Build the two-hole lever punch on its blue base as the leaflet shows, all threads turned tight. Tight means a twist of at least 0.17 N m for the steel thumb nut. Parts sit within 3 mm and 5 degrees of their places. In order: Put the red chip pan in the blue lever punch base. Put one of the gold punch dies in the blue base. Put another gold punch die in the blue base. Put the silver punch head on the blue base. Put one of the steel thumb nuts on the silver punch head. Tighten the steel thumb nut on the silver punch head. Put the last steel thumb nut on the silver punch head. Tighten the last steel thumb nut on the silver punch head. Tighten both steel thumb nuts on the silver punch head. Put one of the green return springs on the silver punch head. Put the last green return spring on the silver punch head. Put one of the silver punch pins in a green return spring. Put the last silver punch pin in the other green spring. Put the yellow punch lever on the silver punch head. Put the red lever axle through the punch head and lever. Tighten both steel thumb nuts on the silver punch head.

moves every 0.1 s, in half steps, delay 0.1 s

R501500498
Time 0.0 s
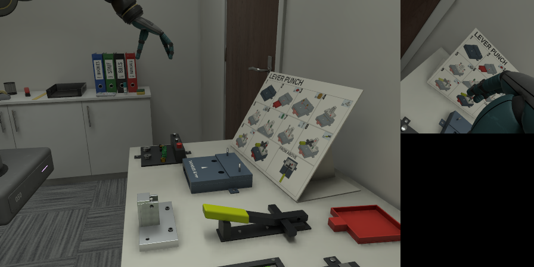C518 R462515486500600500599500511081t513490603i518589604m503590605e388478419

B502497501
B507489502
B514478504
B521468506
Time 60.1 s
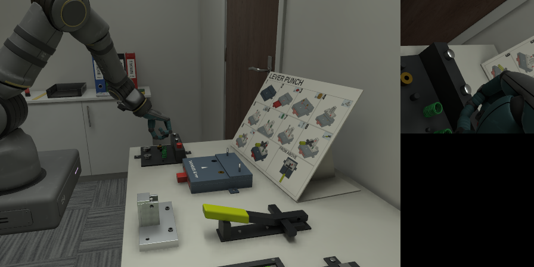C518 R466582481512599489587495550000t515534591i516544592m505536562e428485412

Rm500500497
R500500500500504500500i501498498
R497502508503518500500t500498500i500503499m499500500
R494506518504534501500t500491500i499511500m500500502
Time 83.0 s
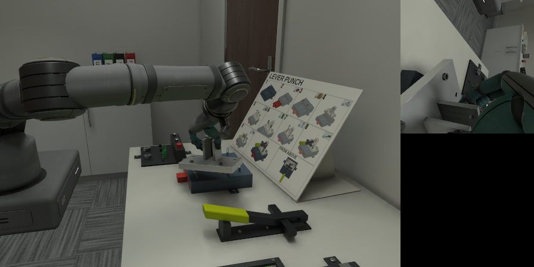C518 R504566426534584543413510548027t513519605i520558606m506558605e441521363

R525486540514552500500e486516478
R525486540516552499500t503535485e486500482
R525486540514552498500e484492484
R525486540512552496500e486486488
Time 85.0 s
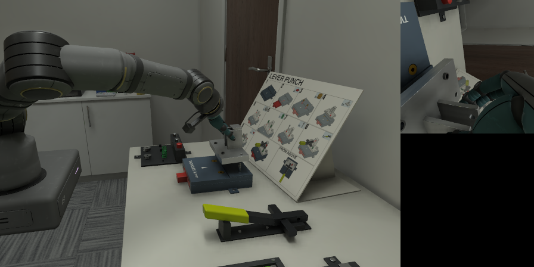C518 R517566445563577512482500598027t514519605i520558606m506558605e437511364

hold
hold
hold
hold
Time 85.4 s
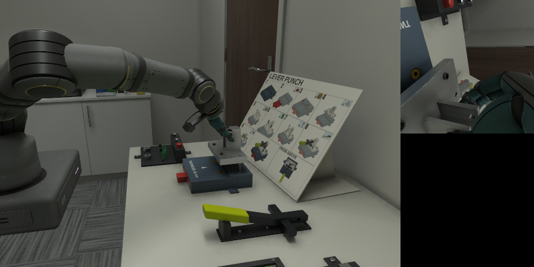C518 R517567446560579510481502598027t514519605i520558606m506558605e438511365

hold
hold
R498498499
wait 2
R500504500502500501500
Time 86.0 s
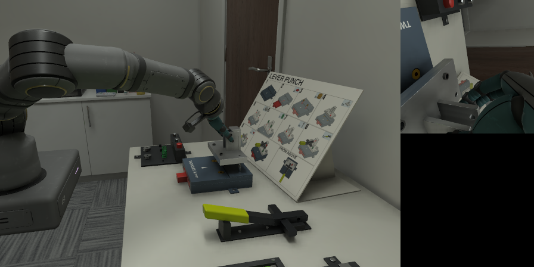C518 R517567446560579510481502598027t514519605i520558606m506558605e438511365

R500508500502500504500
R500514500
R500514500
Rt504535485i498481494m498482493
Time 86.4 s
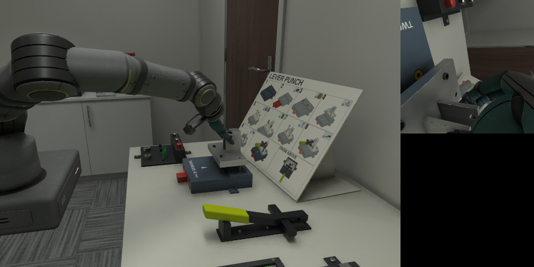C518 R517569446559580511481501598027t514519605i520558606m506558605e439512365

hold
R498498499
hold
hold
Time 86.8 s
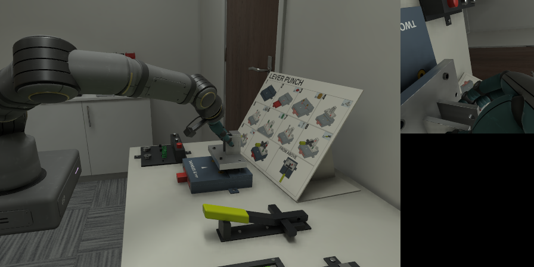C518 R517570446559580511481500598027t514519605i521558606m505558606e439513365

R497508500
R497520500
R497526500
R500524500
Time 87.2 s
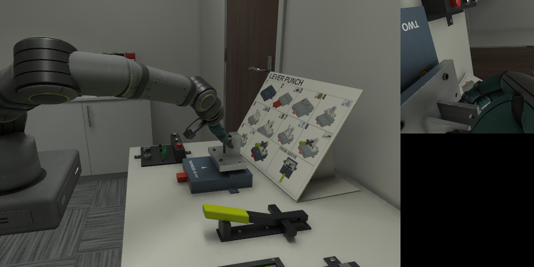C518 R517572446559580511481500598027t514519605i521558606m505558606e439513365

R500516500
hold
hold
hold
R498502499t501519494i498490497m499491497
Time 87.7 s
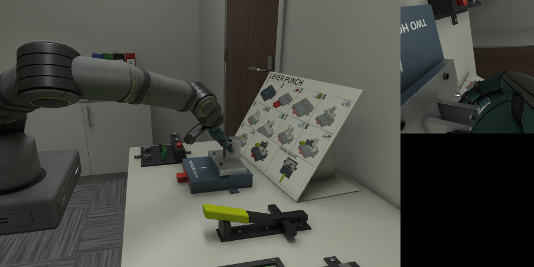C518 R517575446559580511481500598027t514519605i521558606m505558606e440515365

Rt501500500i501500500m500499500
Rt500499500i500501500m500501500
Rt501499500i500502500m500502500
Rt501499500i500502500m500502500
Rt501498500i500503500m500503500
Rt500493500i500507500m500508500
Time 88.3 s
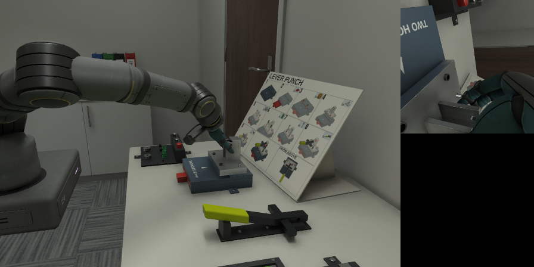C518 R517575446559580511481500598032t513516605i521560606m505560606e440515365

Rt499491500i499510500m500510500
Rt499493500
Rt499497499m500504499
hold
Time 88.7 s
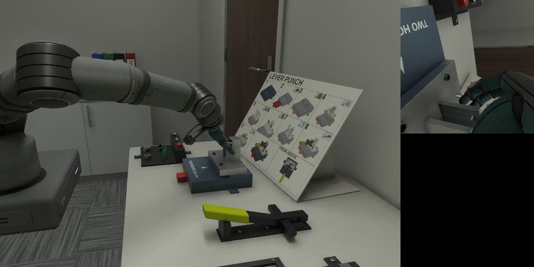C518 R517575446559580511481500598049t513508605i520569606m505569606e440515365

hold
R494488498
R481464496
R469446495
R465440494
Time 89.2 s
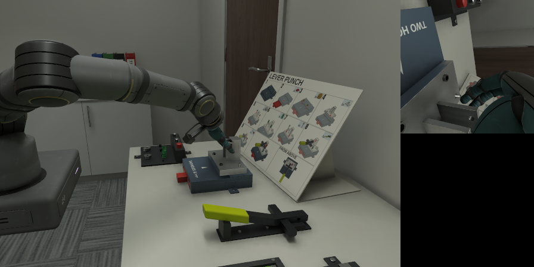C518 R516574446559580511481500598051t513508604i520571606m505571605e439514365

R472452495
R483470496
R492486497
hold
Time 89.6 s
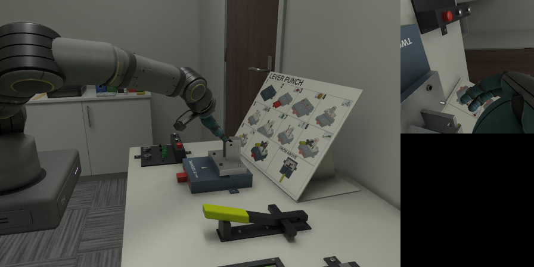C518 R511565445559580511481500598051t513508604i520571606m505571605e435508363

hold
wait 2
R503500500496498495500
R509496501492492484500
R517492504483480466500
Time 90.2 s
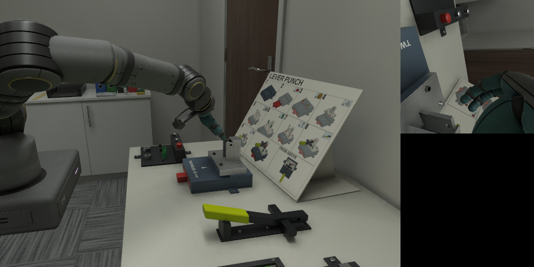C518 R511565445559580511481501598051t513508604i520571606m505571605e434508363

R526482509471466445500
R534472517460452422500
R538456529447438401500
R536438545435422380500
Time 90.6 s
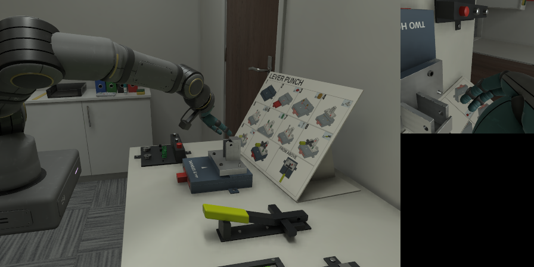C518 R515562446575565511469519593051t513508604i520571606m505571605e435506364

R525420565424408362500
R507406586415396346500
R481398609410384333500
R446400628405374322500e496466537
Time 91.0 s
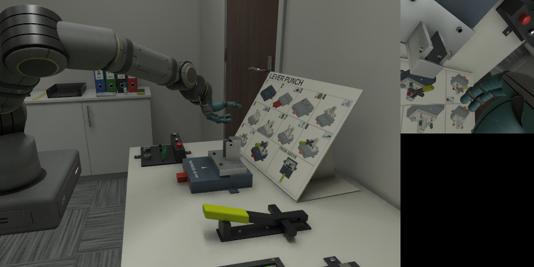C518 R520550455592513537467574558051t513508604i520571606m505571605e435502369

R409410639402368313500e496466537
R370432638404362307500
R338464628408358302500
R317502605414354304500
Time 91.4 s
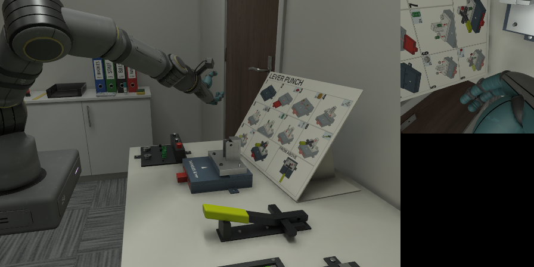C518 R507534478536479591535593508051t513508604i520571606m505571605e434496375

R311538576420350308500
R316566541427350316500
R334586509434350328500
R360598479442354341500
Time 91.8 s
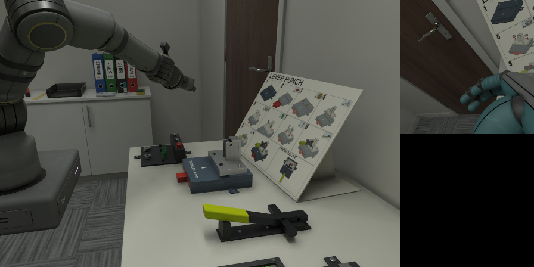C518 R476538492458531586590526534051t513508604i520571606m505571605e433492380

R391598460447360357500
R421592446453370376500
R447580440459382395500
R469564444464398416500
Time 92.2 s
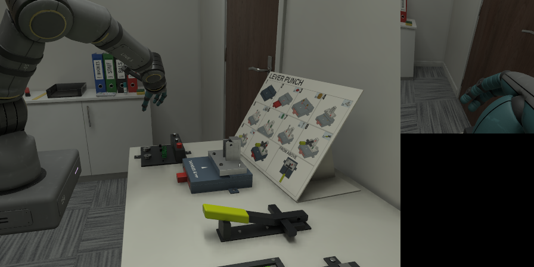C518 R457554488459583538551487585051t513508604i520571606m505571605e431489384

R483550451472416436500
R492534463479438453500
R497520473486460471500
hold
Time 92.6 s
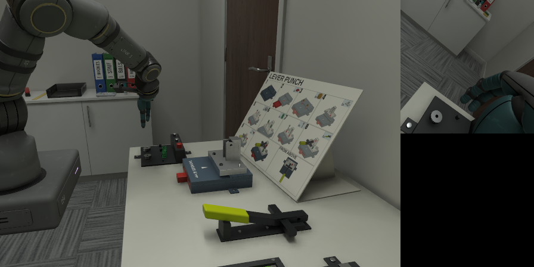C518 R453565478493600504489496599051t513508604i520571606m505571605e430487387

hold
R501500498
hold
hold
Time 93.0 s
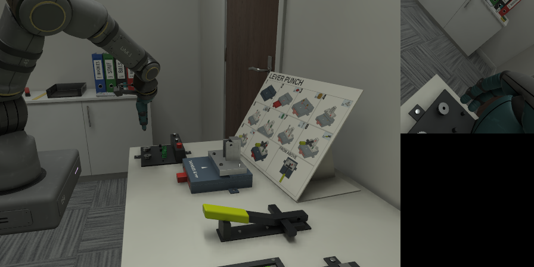C518 R453566476500600500480500598051t513508604i520571606m505571605e429486387

R500526500t500505500i500498499m500497500
R500552500t500506500i500496499m500495500
R500578500t500506501i500496500
R501586498t500504500i500495500m500495500
R501580498t500504500i500498500m500499500
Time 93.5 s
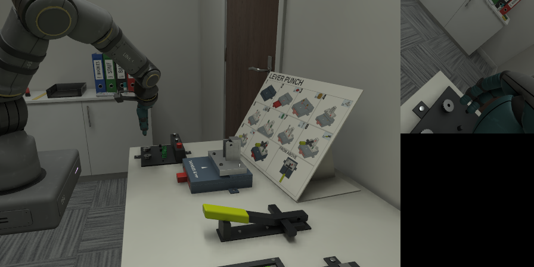C518 R453572476500600500480500598042t513512604i520568605m505567605e432489388

R500566497t501515497i499492499m500493498
R500542497t500503500i500498500m500498500
Rt501513497i499492499m500492498
Rt499493501i500502500m500502501
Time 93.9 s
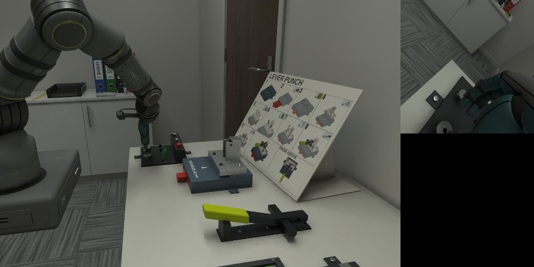C518 R453583476500600500480500598030t513520603i520563605m505563604e438493390

hold
Ri501504501
hold
R502508501
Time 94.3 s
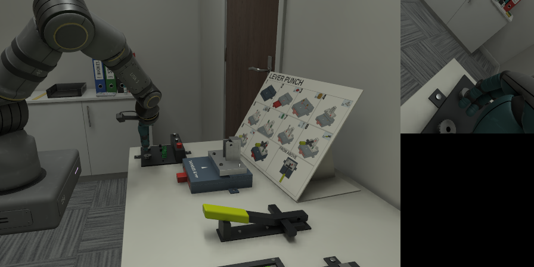C518 R453585476500600500480500598032t512518604i520563605m505562605e438494390

R505526503
R507540505
R507546505
R503538502
